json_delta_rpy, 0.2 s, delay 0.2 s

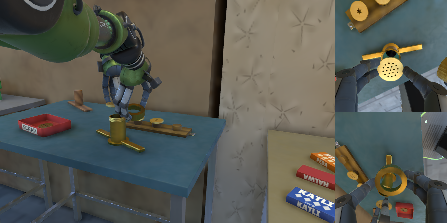R 364 34 148, 12 29 -95, -96 -21 -19, 54, tips 0 -38 145, 12 33 146, -12 34 146. L 375 163 145, 5 1 -100, -18 -98 -2, 45, tips 0 31 145, 12 -30 146, -12 -32 147. Base. Camera -1 -509 328, 65 71 -28, 74 -67 1

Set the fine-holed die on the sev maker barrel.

{"right": {"grip": 0.31}, "left": {"position": {"x": 4.5, "y": -0.1, "z": -15.7}, "rotation": {"roll": 0.1, "pitch": 0.5, "yaw": 0.0}, "grip": 0.24}}
